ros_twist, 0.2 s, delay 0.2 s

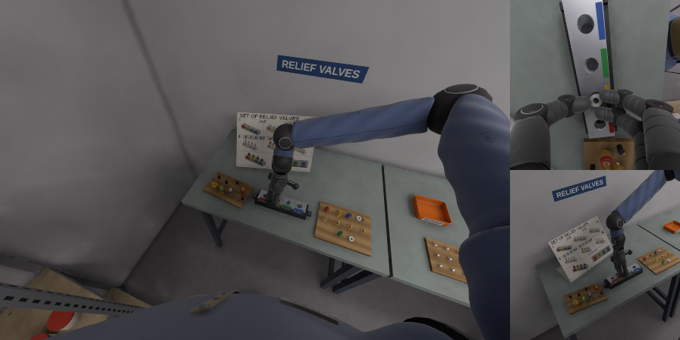R 617 -39 55, 0 0 -100, -91 42 0, 8, tips 0 -17 159, 15 16 161, -15 11 160. Base. Camera 134 4 829, 63 8 -77, 12 -99 0

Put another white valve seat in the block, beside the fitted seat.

twist: {linear: {x: -0.001, y: -0.001, z: -0.016}, angular: {x: 0.00, y: 0.00, z: 0.00}}
gripper: {position: 0.005}
thumb: {thumb_x: 0.000, thumb_y: 0.000, thumb_z: 0.000}
index: {index_x: 0.000, index_y: 0.000, index_z: 0.000}
middle: {middle_x: 0.000, middle_y: 0.000, middle_z: 0.000}
cmd_vel: {linear: {x: 0.000, y: 0.000}, angular: {z: 0.00}}
